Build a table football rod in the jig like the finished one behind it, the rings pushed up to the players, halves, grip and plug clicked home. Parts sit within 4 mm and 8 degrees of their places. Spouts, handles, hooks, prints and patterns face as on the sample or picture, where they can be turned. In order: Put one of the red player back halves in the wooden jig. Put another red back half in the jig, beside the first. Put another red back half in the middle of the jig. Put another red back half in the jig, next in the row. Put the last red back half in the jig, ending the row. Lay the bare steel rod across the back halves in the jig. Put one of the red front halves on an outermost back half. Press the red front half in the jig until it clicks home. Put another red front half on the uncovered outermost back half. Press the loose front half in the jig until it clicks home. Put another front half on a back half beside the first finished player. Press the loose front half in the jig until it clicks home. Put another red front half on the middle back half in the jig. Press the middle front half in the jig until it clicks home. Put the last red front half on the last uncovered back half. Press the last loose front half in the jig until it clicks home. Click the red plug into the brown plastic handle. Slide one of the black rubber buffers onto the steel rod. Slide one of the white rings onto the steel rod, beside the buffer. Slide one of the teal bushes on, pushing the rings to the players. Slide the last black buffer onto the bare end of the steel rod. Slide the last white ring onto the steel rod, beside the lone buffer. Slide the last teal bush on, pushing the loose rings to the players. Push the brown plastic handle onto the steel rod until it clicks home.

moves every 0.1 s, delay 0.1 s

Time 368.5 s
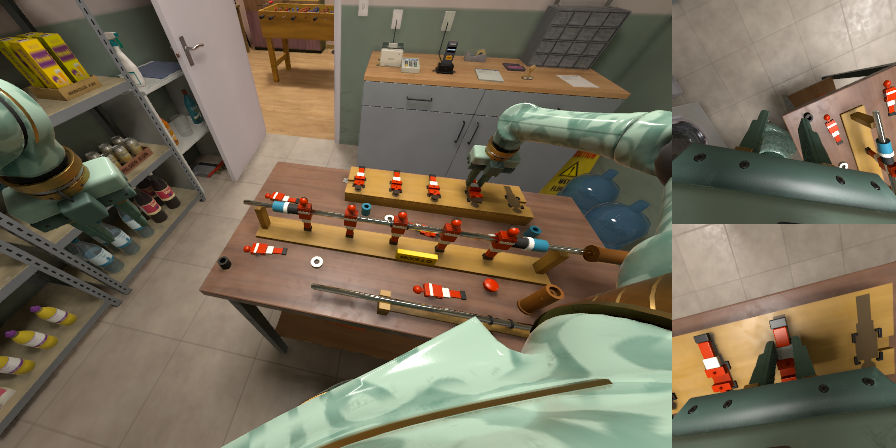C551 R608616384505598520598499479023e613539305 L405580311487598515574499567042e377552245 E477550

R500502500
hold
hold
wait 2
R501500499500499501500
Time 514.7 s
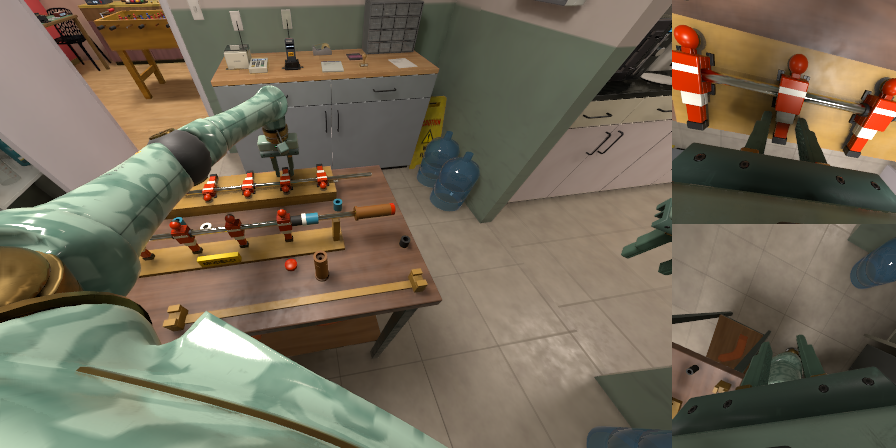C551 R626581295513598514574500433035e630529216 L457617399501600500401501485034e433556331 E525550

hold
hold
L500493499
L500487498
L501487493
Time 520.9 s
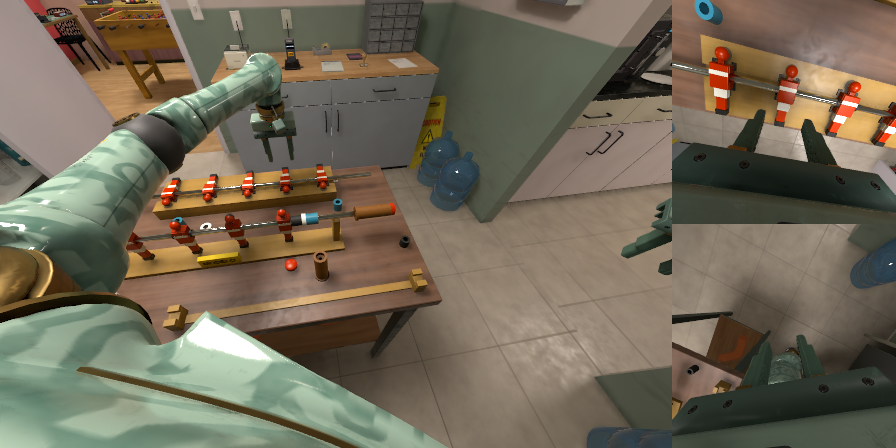C551 R626581295513598514574500433035e630529216 L458598393500600502401500483051e425550330 E525550

L507484451
L508490447
L509493446
L509493446
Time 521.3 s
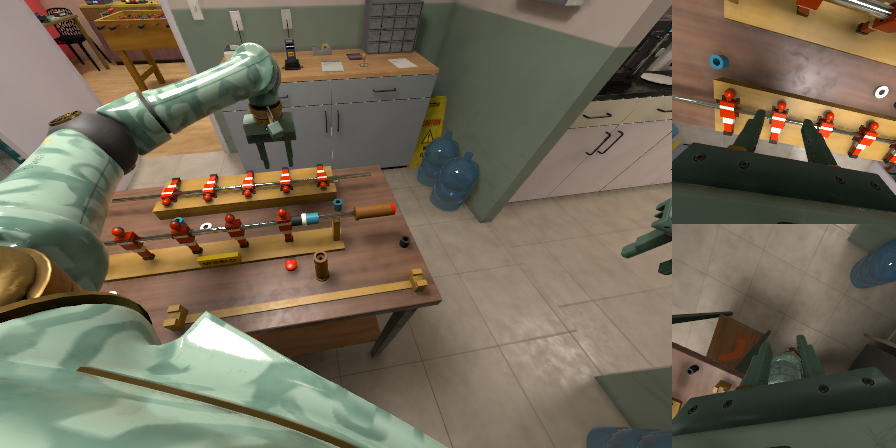C551 R626581295513598514574500433035e630529216 L461591373500600502401500483051e410547325 E525550

L509493445
L509494446
L509494447
L509494446
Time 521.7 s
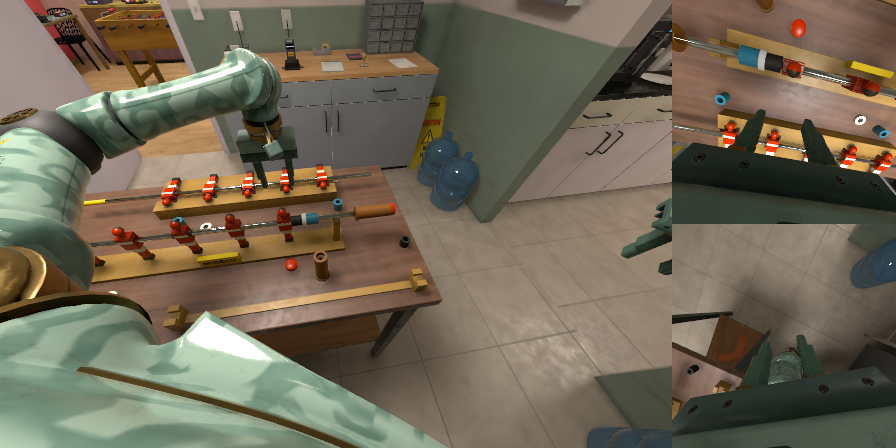C551 R626581295513598514574500433035e630529216 L465588350500600502401500483051e401544320 E525550

L509496446
L508504447
L508516452
L506532465499499499500
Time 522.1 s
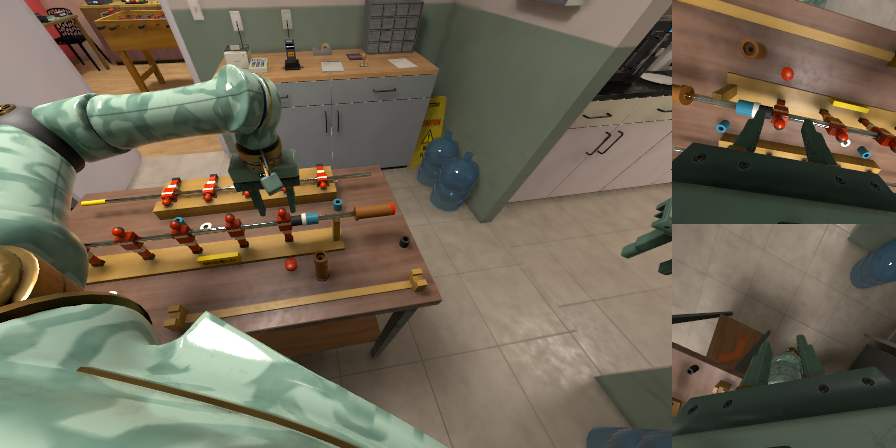C551 R626581295513598514574500433035e630529216 L469589328500600502401500483051e398542318 E525550

L504544478
L502547490
L501545496
L500535499
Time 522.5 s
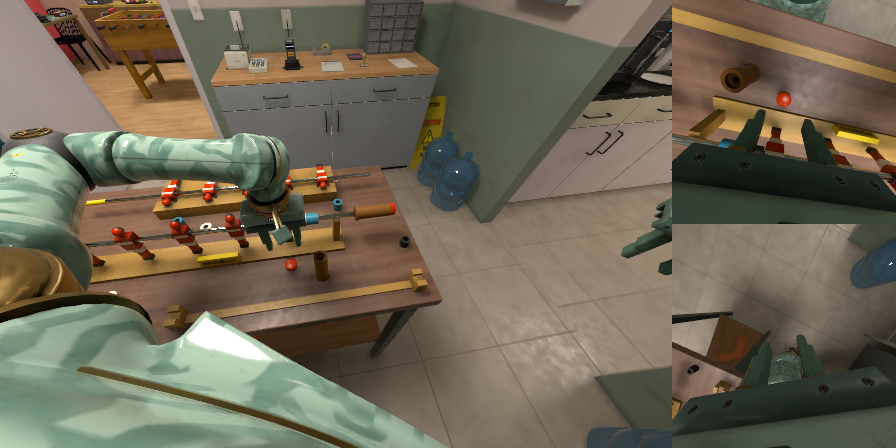C551 R626581295513598514574500433035e630529216 L470607320500600501402500482051e398549318 E525550

L500523499
L500511499
hold
hold
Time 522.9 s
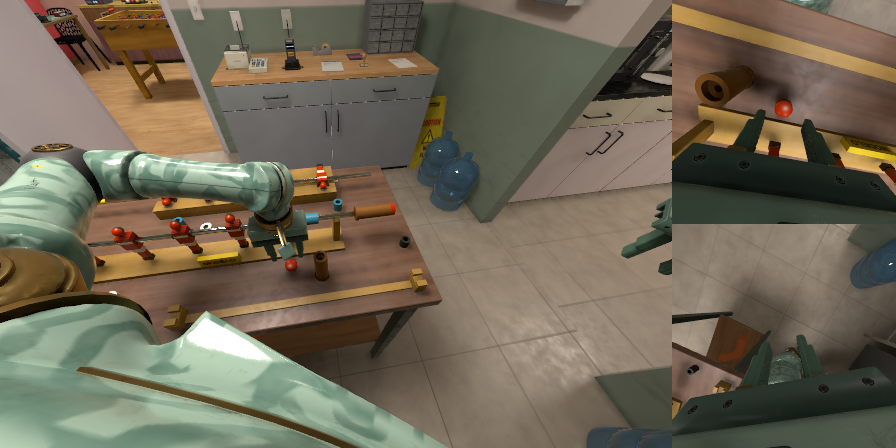C551 R626581295513598514574500433035e630529216 L470616320500600501402500482051e399554317 E525550

hold
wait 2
L500509501499500500500
L500518502
L500523501
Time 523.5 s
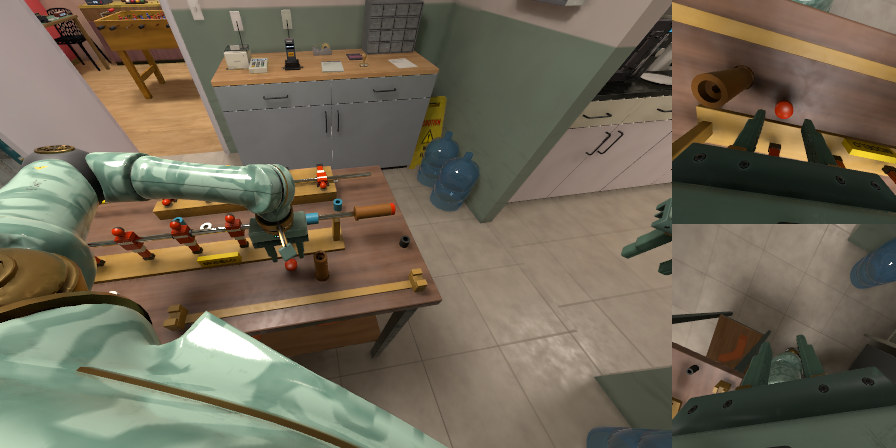C551 R626581295513598514574500433035e630529216 L470617320500600501402500482051e399555317 E525550

L500522500500501500500
L499517500
L499511500
L500505500
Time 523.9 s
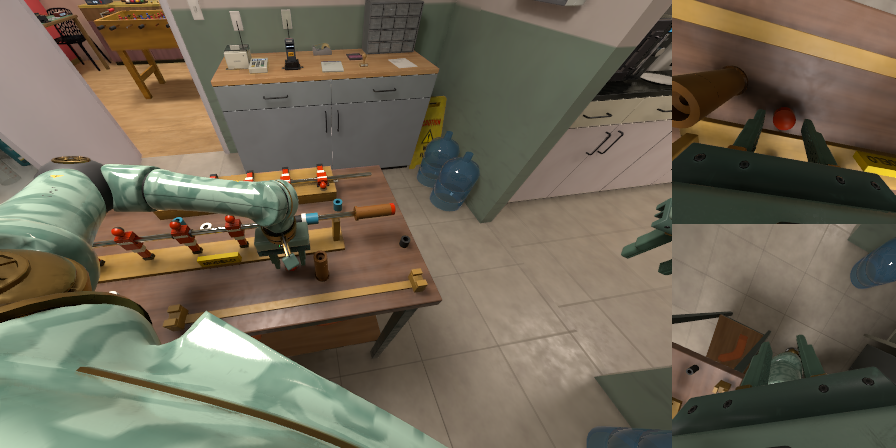C551 R626581295513598514574500433035e630529216 L470627321500600500401500483051e400559316 E525550

hold
hold
L500499500500500500460
hold
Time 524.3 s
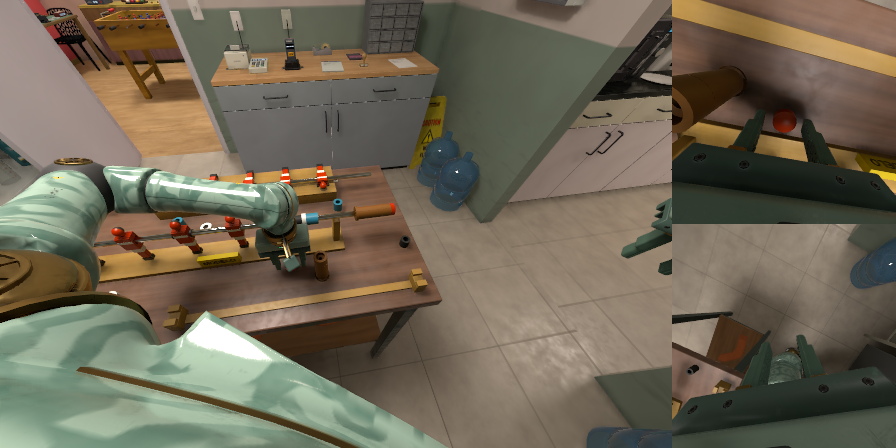C551 R626581295513598514574500433035e630529216 L470628321500600500401500483051e400560316 E525550

hold
L500500499
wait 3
L500492500
L500482500500502500500
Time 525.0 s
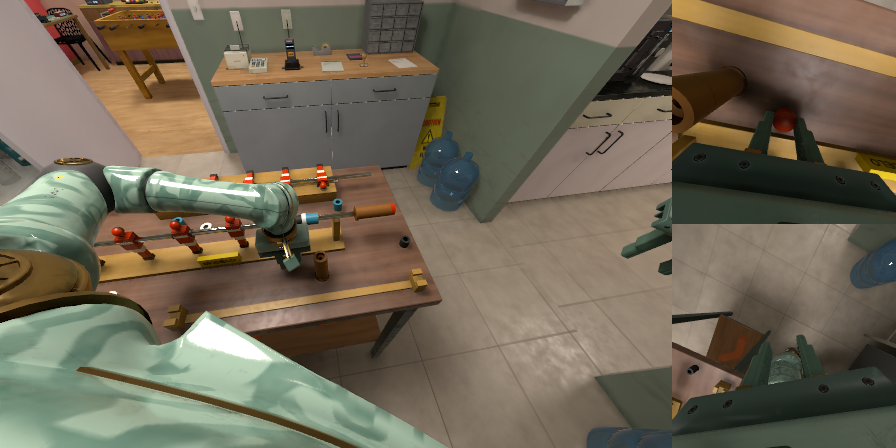C551 R626581295513598514574500433035e630529216 L470628321500600500401500483030e400560316 E525550

L500470500500507500500
L501462499500511500500
L506458499500514500500
L512459497500517500500
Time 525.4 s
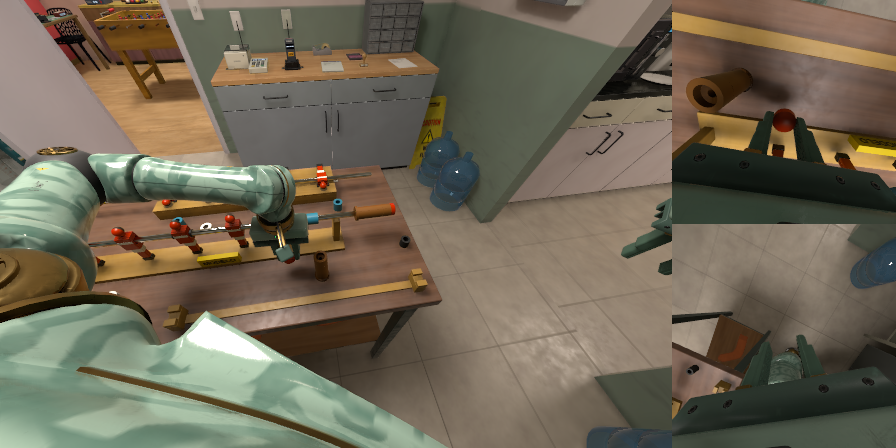C551 R626581295513598514574500433035e630529216 L471616321500600501400501492030e399555317 E525550

L523465495500518500500
L531475493500517501500
L535486492500516500500
L534495492500514500500
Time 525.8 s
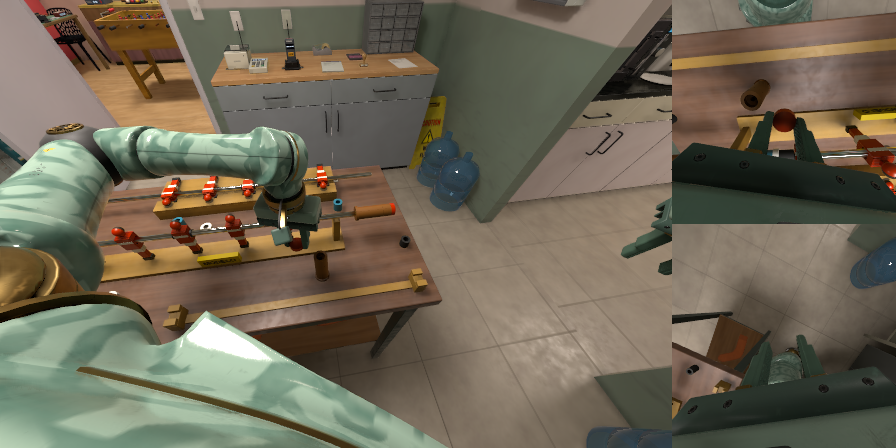C551 R626581295513598514574500433035e631529216 L478602319501600501401501515030e408550324 E525550

L523502494500510500500
L512506497500507499500e513510503
L504505499500504499500e504511499
Le501504499
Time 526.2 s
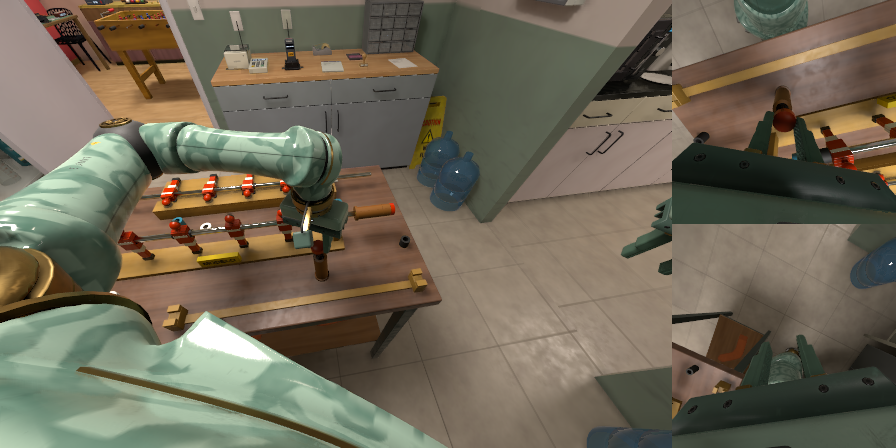C551 R626581295513598514574500433035e630529216 L490601316500600500406500533030e419551328 E525550

hold
L500500499
hold
hold
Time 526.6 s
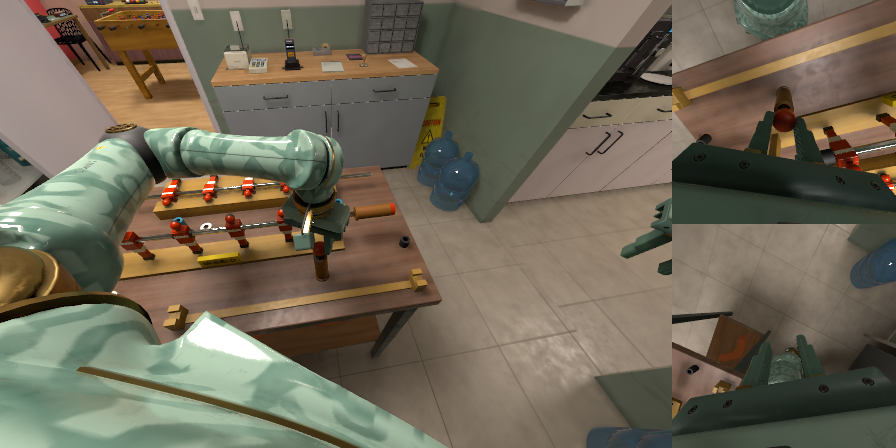C551 R626581295513598514574500433035e630530216 L491602316500600500406500535030e419553328 E525550

L500502499
L500504498499499500500
L500504498
L500503499
L500503499
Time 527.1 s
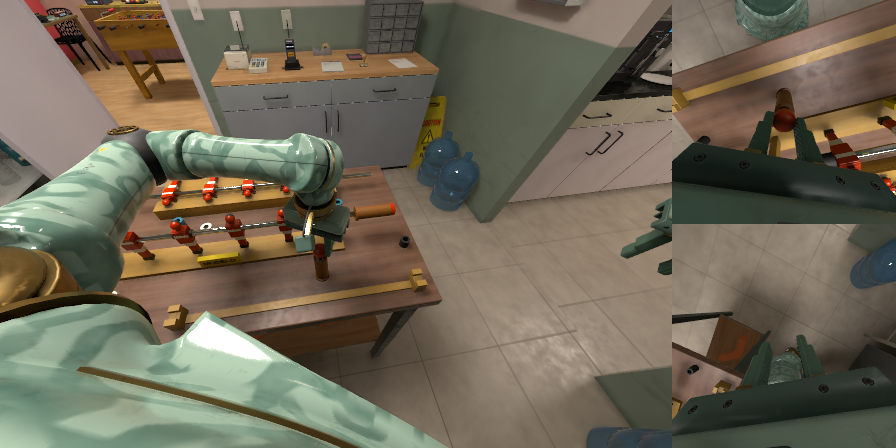C551 R626581295513598514574500433035e630530216 L491604316500600500406501534030e420554328 E525550

L500503499
L500504499
L500504500
L500505500
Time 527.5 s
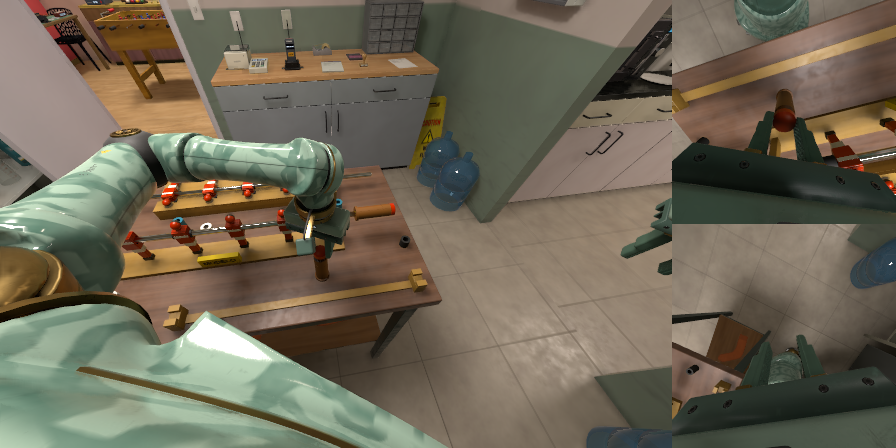C551 R626581295513598514574500433035e630530216 L491605316500600500406501534030e420555328 E525550

L500505499
L499506499
L500507500
L500507500
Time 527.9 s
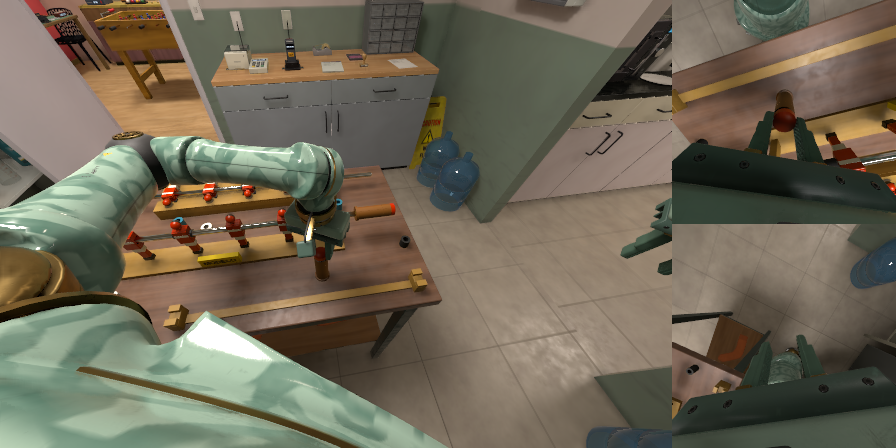C551 R626581295513598514574500433035e630530216 L491607316500600500406500534030e420556328 E525550

hold
hold
L500508500
L500510500
L500512499
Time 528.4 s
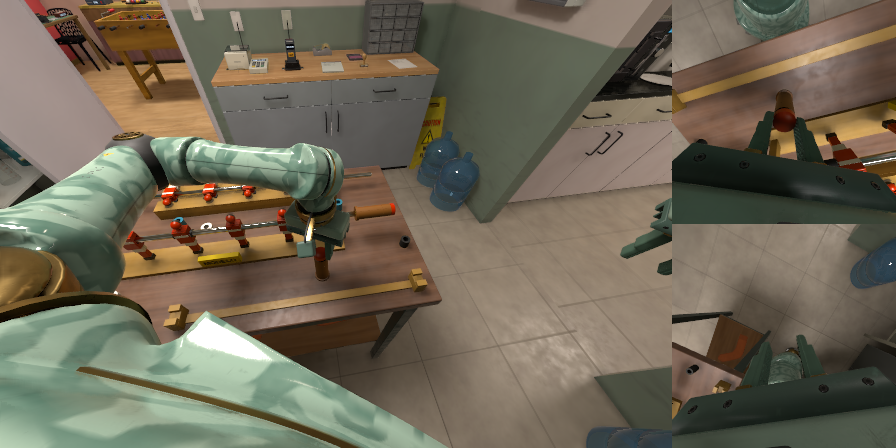C551 R626581295513598514574500433035e631530216 L491607316500600500406500534030e420556328 E525550

L500513499
L500512499
L500514499
hold
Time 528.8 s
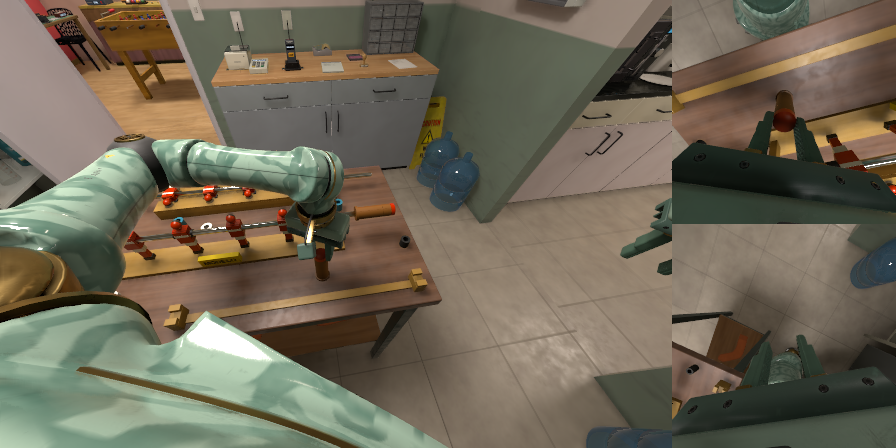C551 R627581295513598514574500433035e631530216 L491608316500600500406500534030e420557328 E525550

hold
L500510500
L500506500
L500503500
L500500499499500500510
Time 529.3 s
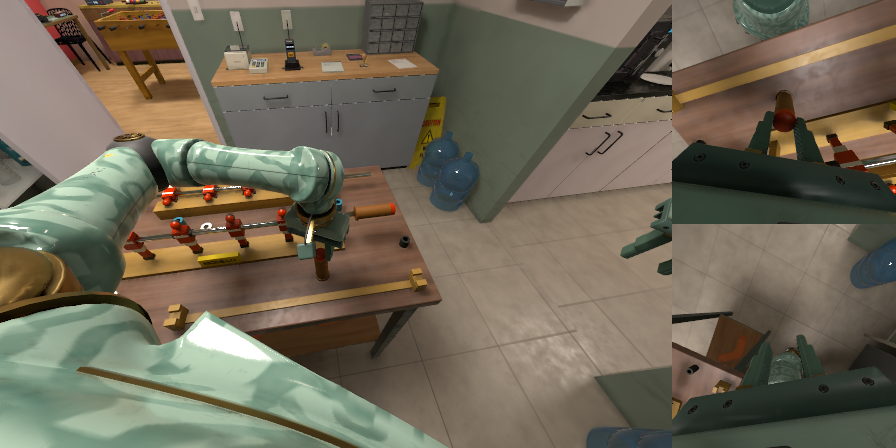C551 R626581295513598514574500433035e630530216 L491608316500600500406500534030e420556327 E525550

L500499499500500500505
hold
L500497500
L500496500500500500491
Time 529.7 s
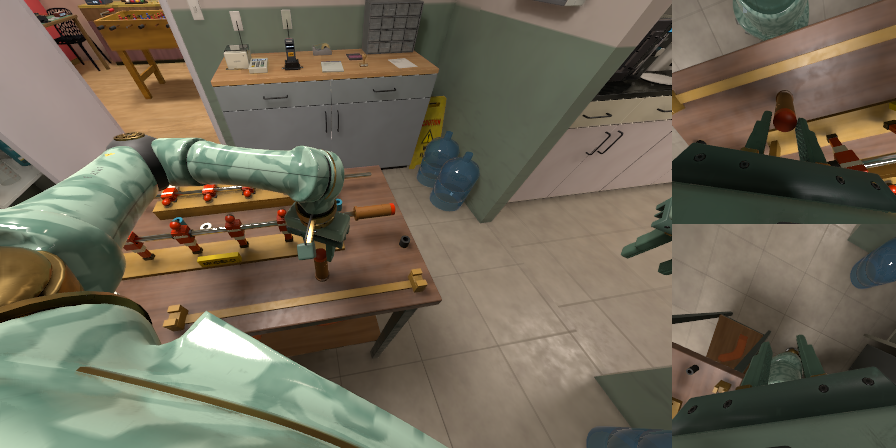C551 R626581295513598514574500433035e630529216 L491608316500600500406500534035e420556327 E525550

hold
L500498500
L499494500
L499489500500500500495
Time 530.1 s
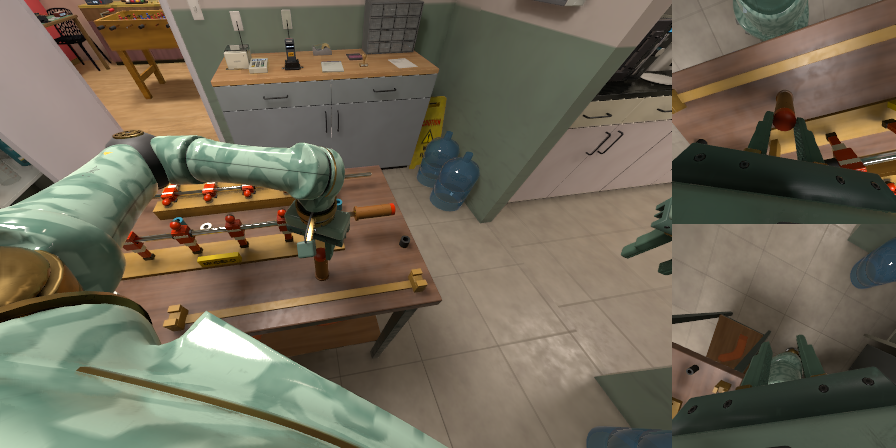C551 R626581295513598514574500433035e630529216 L491606316500600500406500534030e420555328 E525550

L500492499
L500497499
hold
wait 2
L500504500
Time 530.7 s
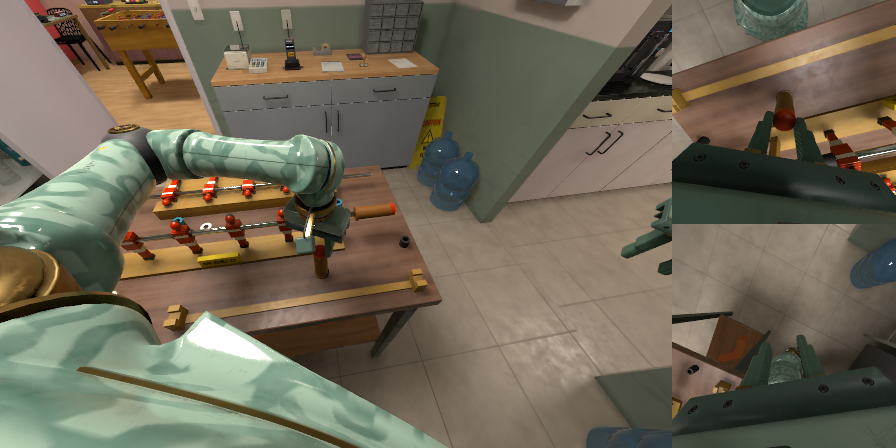C551 R626581295513598514574500433035e630529216 L491604316500600500406500534030e420553328 E525550

L500508499
L500508499
L500506499500500499515
L500503500
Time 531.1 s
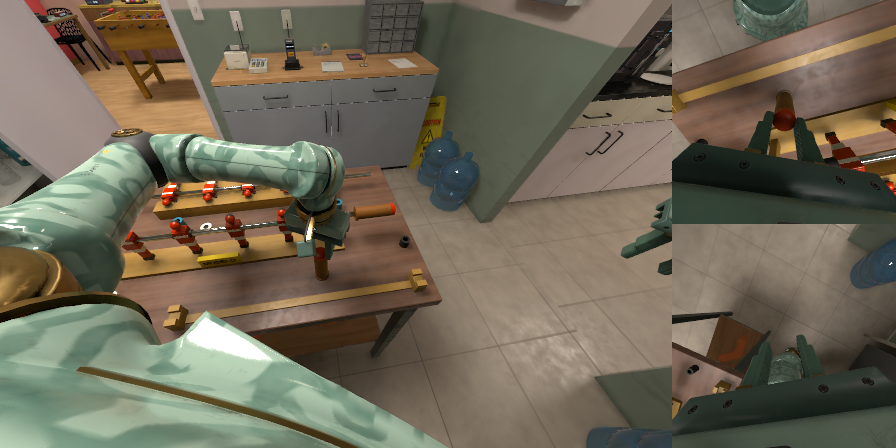C551 R626581295513598514574500433035e630529216 L491606316500600500406500534030e420555328 E525550

hold
hold
hold
hold
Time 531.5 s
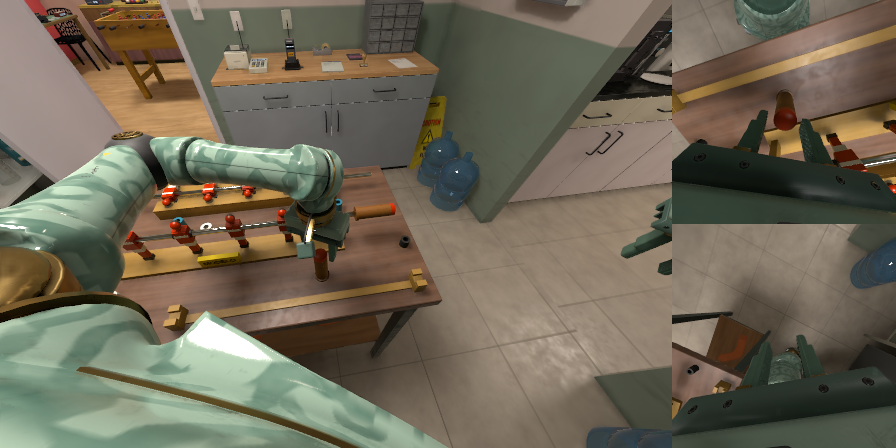C551 R626581295513598514574500433035e630530216 L491607316501600500406501534045e419556327 E525550

hold
R496501501500496499510 L499492500
R492502503500492498500 L499484500
R487503505499488497500 L498474504e499486503
R483504506499484497500 L495468509
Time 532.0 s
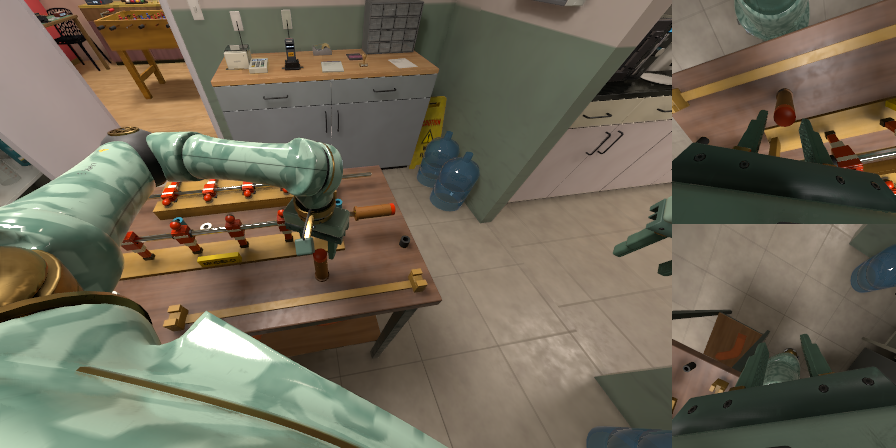C551 R625582295513598515578499437045e630530216 L491604316501600500406501534045e419553328 E525550

R481505507499482496500 L488469520
R480505507499481495500 L482473530500500501500
R479505507499481495500 L480476535
R480505507499481496500 L479479537
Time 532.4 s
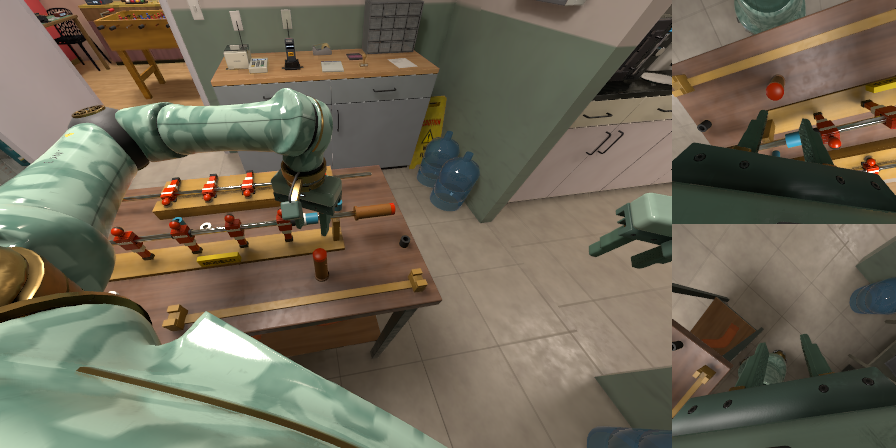C551 R617583298515597516591493459045e630531220 L486591324501600500406501534045e414545327 E525550

R481505507499481496500 L481482534
R481505507499481495500 L483485530
R480505507498482495500 L487488523
R480505507498482495500 L491492515
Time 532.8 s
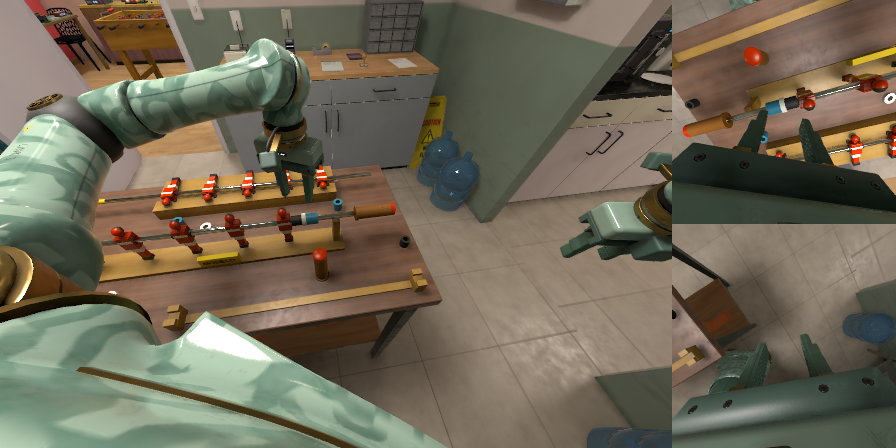C551 R609586302517597519598485487045e629532225 L478583338501600499406501534045e408541325 E525550

R481505507498482495500 L495496508
R481505506499481494500 L499499502500500500500
R481505506499481494500
R480505507498482494500
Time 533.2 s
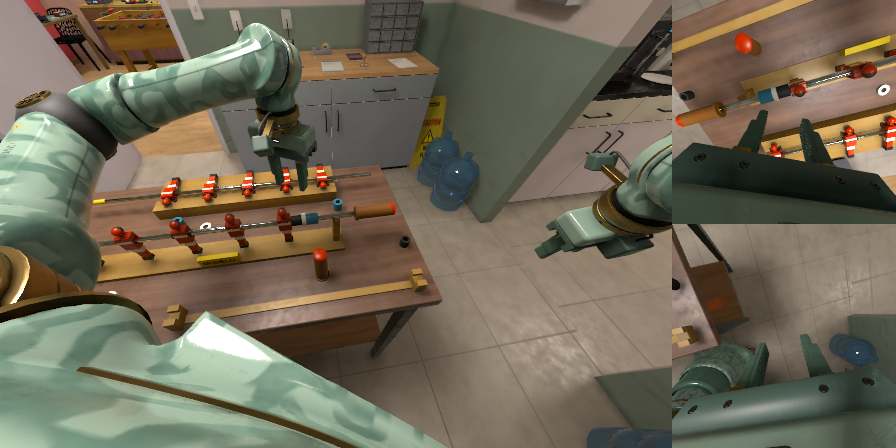C551 R600588305519596522596477515045e627533231 L475581343500600499406501534045e407540324 E525550

R480505508497482495500
R480505508498482495500
R481504507498482494500
R481504506498482494500
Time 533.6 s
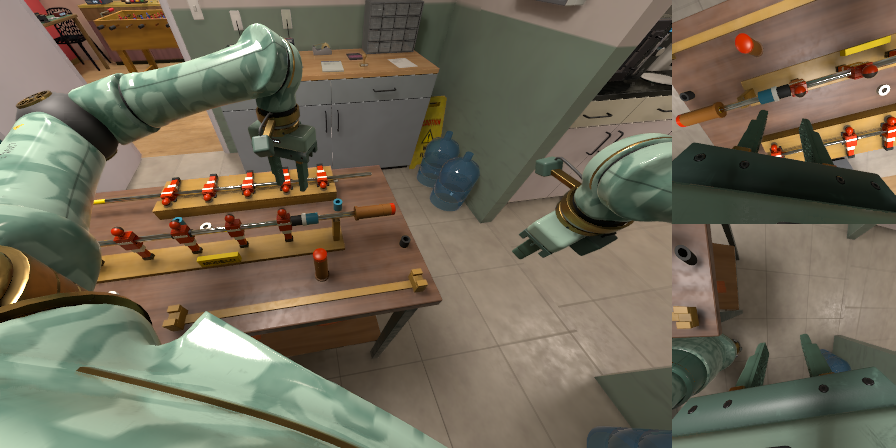C551 R592590308521595524586470541045e624535238 L476581343500600499406501534045e407540324 E525550

R480505507498482494500
R480505507497482493500
R481505507497482493500
R481505507497482494500 L499499500
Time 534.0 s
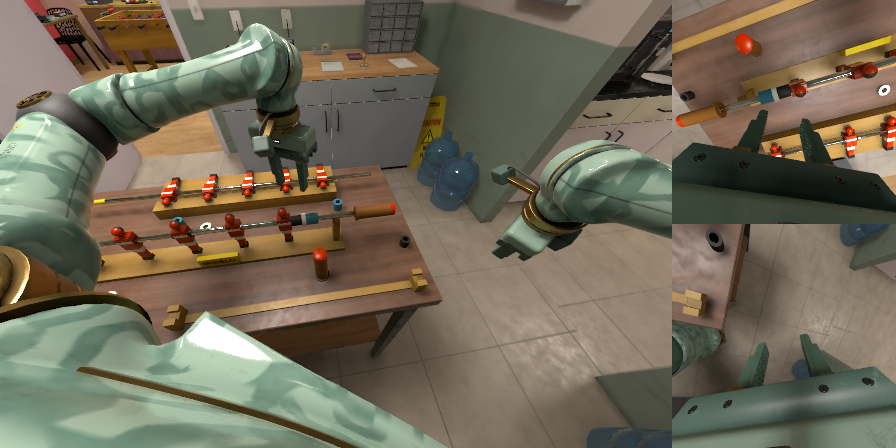C551 R584593312524594526569465564045e620536245 L476581343500600499406501534045e407540324 E525550

R480505507497482493500
R480505507498482493500
R480505507497482493500
R481505507497482493500
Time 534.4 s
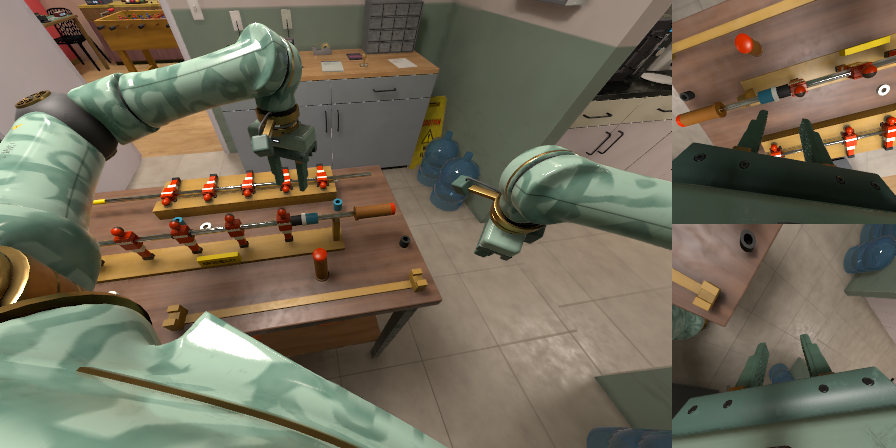C551 R575595315526592529545462581045e615538252 L475581343500600499406501534045e407540324 E525550

R481505507497482493500
R480505507497483493500
R480505507497483493500
R481504507497482493500
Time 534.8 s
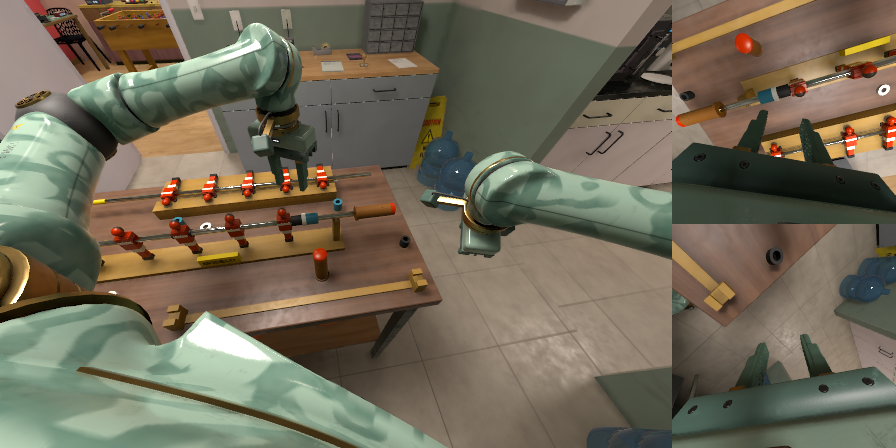C551 R567597318528591531518463591045e609539258 L475581343500600499406501534045e407540324 E525550

R481504507496482492500
R481505506496483492500
R480505507497483492500
R481505507497483492500
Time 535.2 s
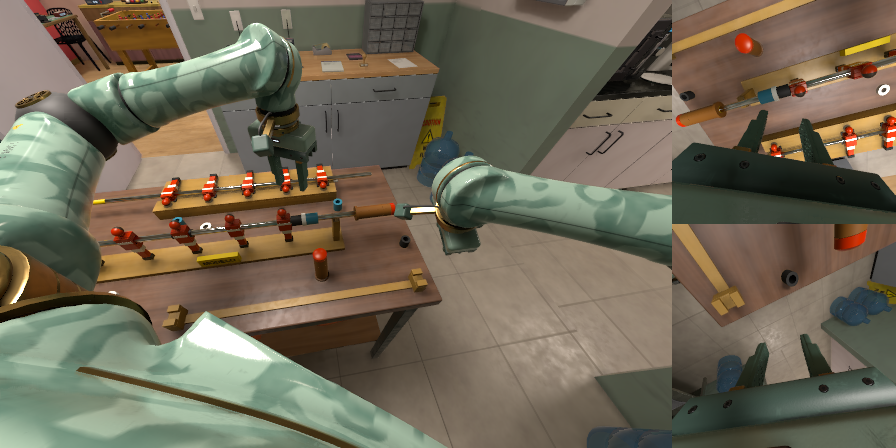C551 R559600322530590533489469594045e602541264 L475581343500600499406501534045e407540324 E525550

R481505506496483492500
R482506506496483492500
R483507506496483492500
R483507506496483492500
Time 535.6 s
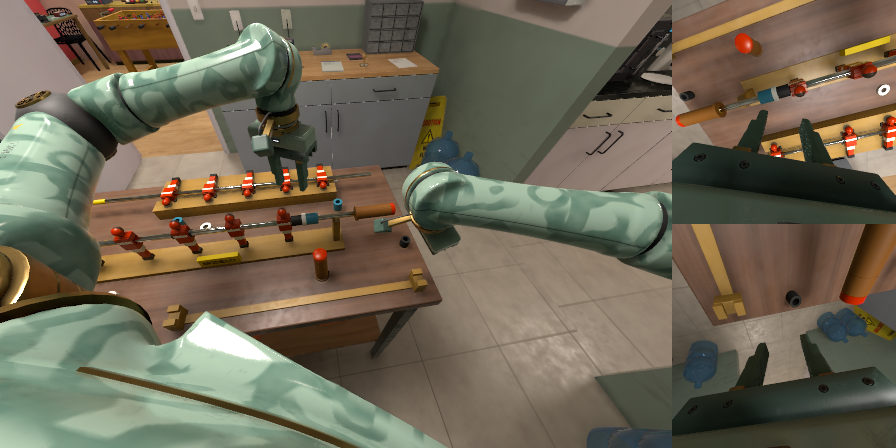C551 R551602325532588536462477590045e595543270 L475581343500600499406501534045e407540324 E525550

R484508506496483491500
R486509505496483491500
R489510504496484492500
R491510503496486493500
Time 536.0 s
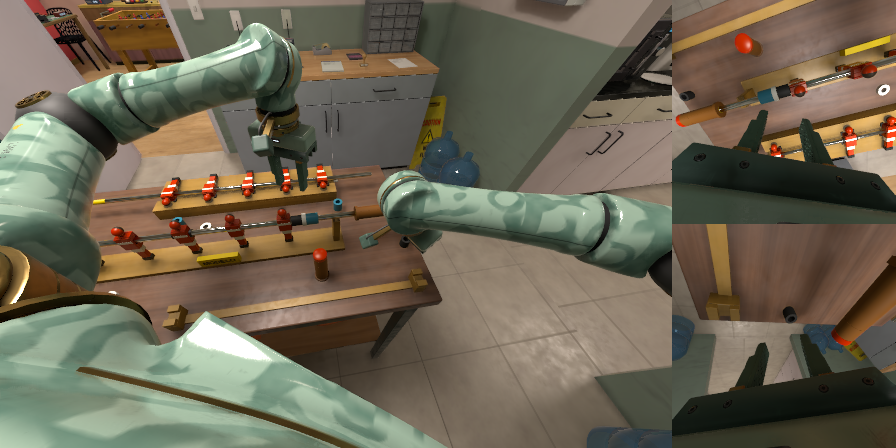C551 R544606327534586538438489578045e588546273 L475581343500600499406501534045e407540324 E525550

R495509502497489494500
R498508500498492496500
R499504500499496498500
hold
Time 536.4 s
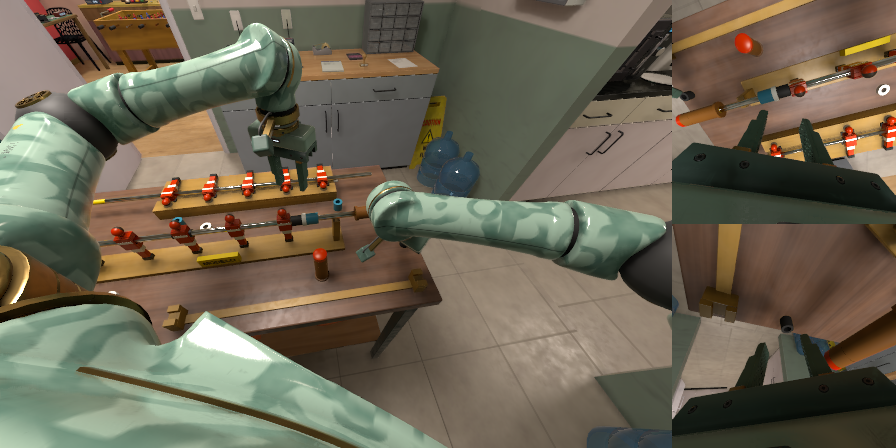C551 R541610329535585540425499567045e585549274 L475581343500600499406501534045e407540324 E525550

hold
hold
hold
R503506503
R505513508
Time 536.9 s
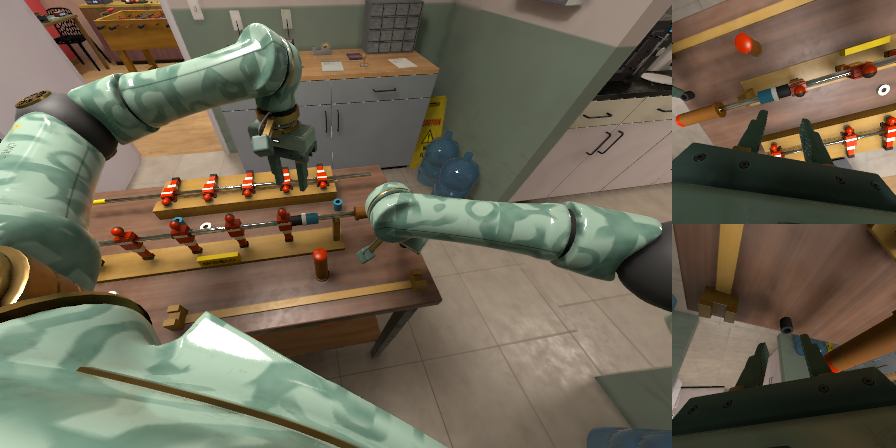C551 R541610329535585540425500566045e585549274 L475581343500600499406501534045e407540324 E525550

R508521513
R510524515
R510524513
R508521511
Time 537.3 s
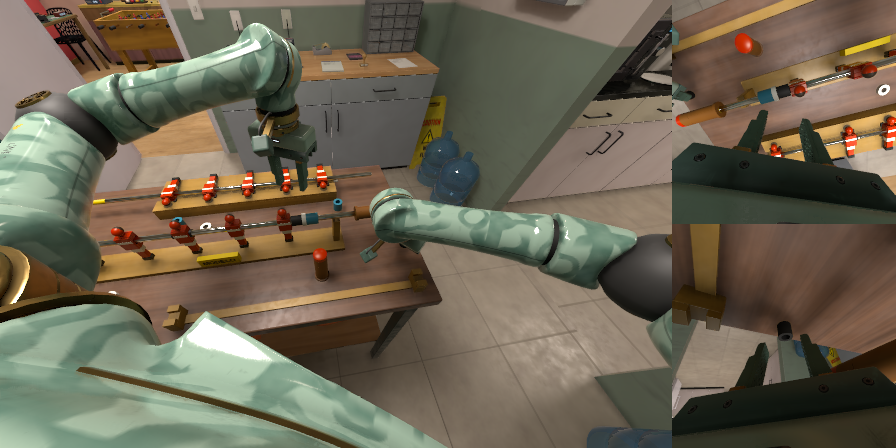C551 R545619334535585539425500566045e584555274 L475581343500600499406501534045e407540324 E525550

R507518509
R506515507
R505510505
R503507503
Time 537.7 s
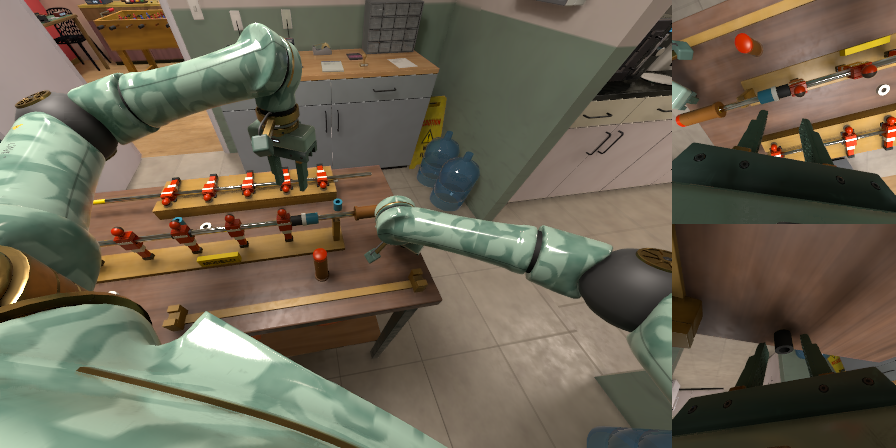C551 R548627338535585539425500566045e582560273 L475581343500600499406501534045e407540324 E525550

hold
hold
hold
R501499499500500500472
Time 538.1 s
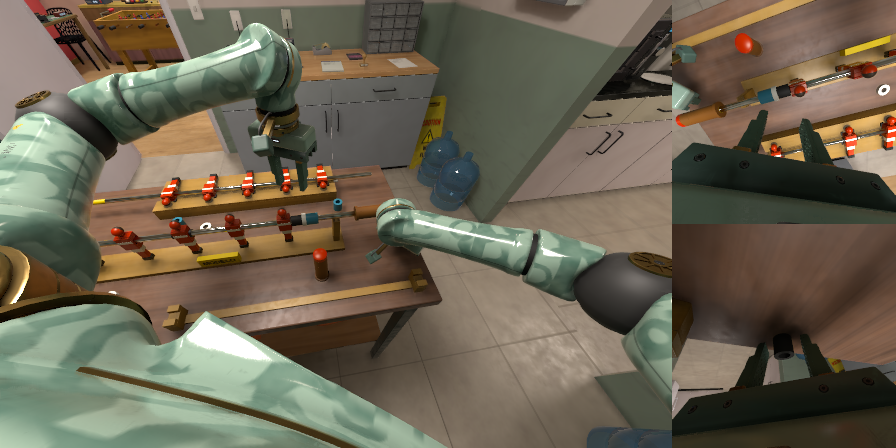C551 R549629339535585540425500566045e582561273 L475581343500600499406501534045e407540324 E525550

hold
R500500500
hold
hold
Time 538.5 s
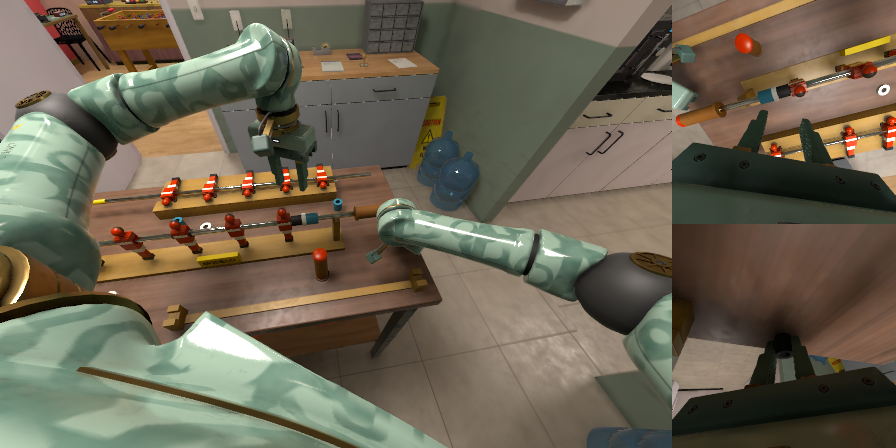C551 R549629339535585540425500566021e582561273 L475581343500600499406501534045e407540324 E525550

hold
R497493497501500500497
R494485493
R493475490500500500500
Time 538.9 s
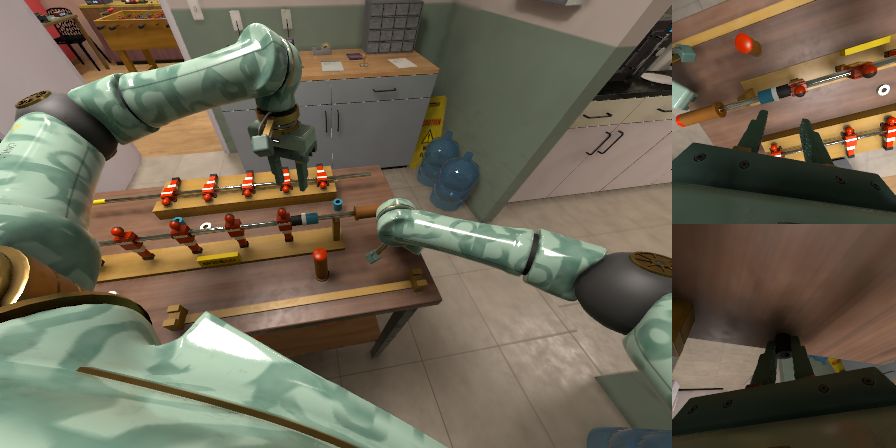C551 R548628338535585540425500566020e582560273 L475581343500600499406501534045e407540324 E525550

R492467490
R495459494
R498454497
R500451499
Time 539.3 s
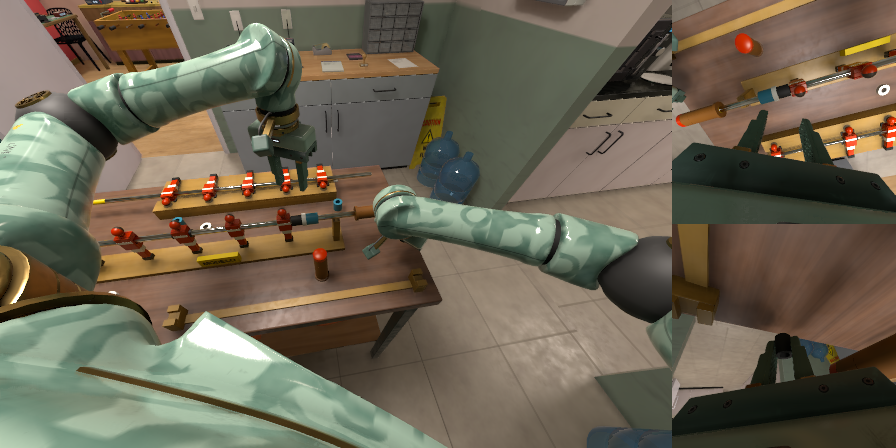C551 R545617335535585540425500566020e585553274 L475581343500600499406501534045e407540324 E525550

R500450500
R500453500
R500457499
R500466500
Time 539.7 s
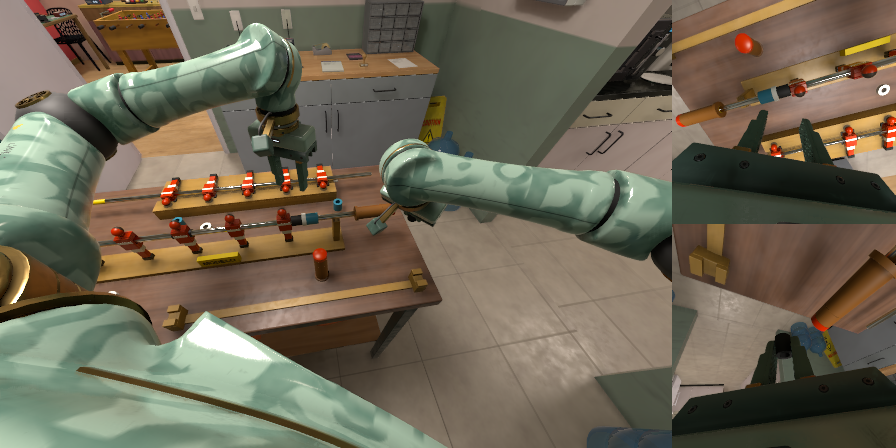C551 R545594335535585540425500566020e587540274 L475581343500600499406501534045e407540324 E525550

R500475500
R500487500
hold
hold
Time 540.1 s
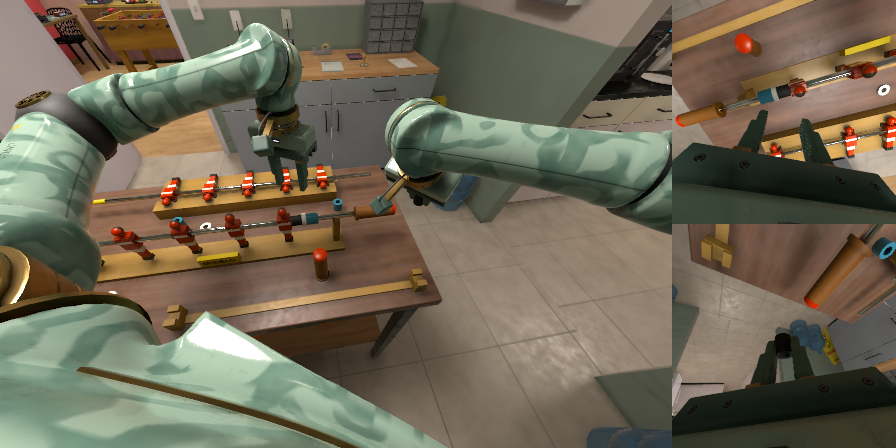C551 R545583335535585540425500566020e587532274 L475581343500600499406501534045e407540324 E525550

hold
R500499499 B500500504
B500499512
B500498521
B500498528
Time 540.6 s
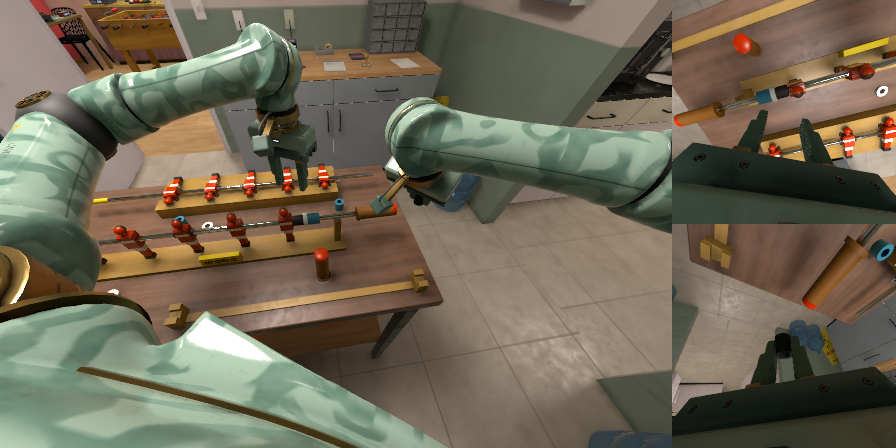C551 R545583335535585540425500566020e587532274 L475581343500600499406501534045e407540324 E525550

B500498536
B501497544
B501496552
B500495557
